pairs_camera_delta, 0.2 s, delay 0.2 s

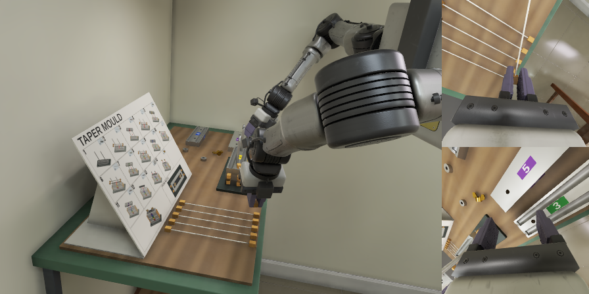R 129 -49 1348, -53 78 34, 63 9 77, 72. L 84 125 837, -13 73 67, 99 2 16, 11. Base. Camera 542, 8 -92 -38

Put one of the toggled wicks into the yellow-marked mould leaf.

R: position x=+15 y=-3 z=+32 rotation rx=-7.0 ry=+26.5 rz=-2.2 | L: position x=-4 y=-45 z=+104 rotation rx=-1.1 ry=+10.4 rz=+4.2 grip=-4 | base forward=+0 left=+0 turn_left=+0.0
